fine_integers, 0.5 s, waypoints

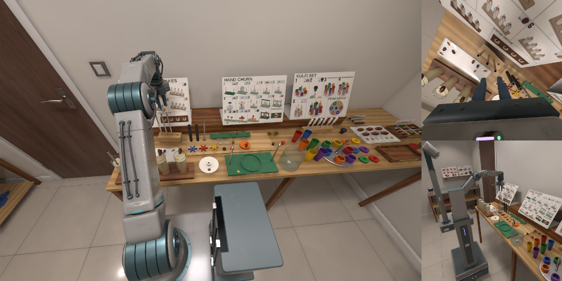R 122 -637 291, 0 1 -100, -75 -67 0, 24. Base. Head -95 47. Camera -84 69 736, -6 -68 -73, -100 8 0
12228,-63744,29054,-28616,12818,124,2421,0,0,0,-16536,8120

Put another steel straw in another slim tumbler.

11540,-64649,29067,-28754,12650,95,2421,0,-1,4,-16510,8116
